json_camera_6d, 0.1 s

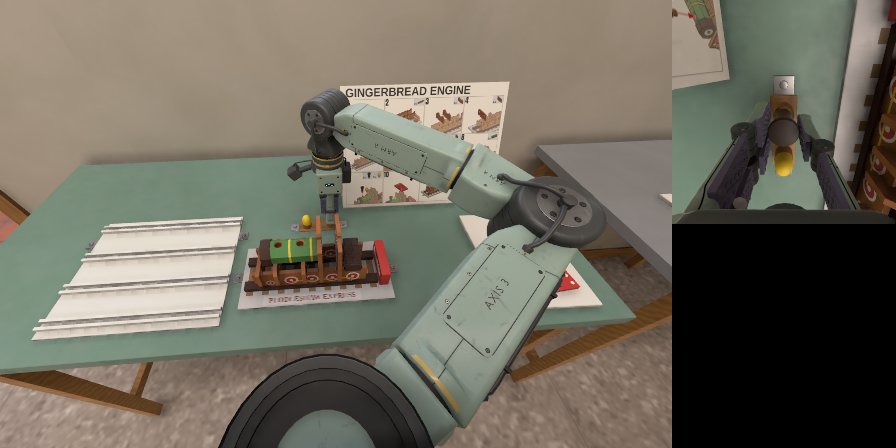R -15 -29 640, 1 67 74, 7 74 -67, 26. Base. Head -5 48. Camera 499, 0 -67 -74
{"arm": {"position": [-0.015, -0.029, 0.640], "rotation": [0.997, -0.062, 0.042, 0.075, 0.738, -0.671], "gripper": 0.026}, "base": [0.000, 0.000, 0.000], "head": [-0.084, 0.836]}

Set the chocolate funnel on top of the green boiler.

{"arm": {"position": [-0.015, -0.032, 0.637], "rotation": [0.997, -0.062, 0.043, 0.075, 0.738, -0.671], "gripper": 0.026}, "base": [0.000, 0.000, 0.000], "head": [-0.084, 0.836]}
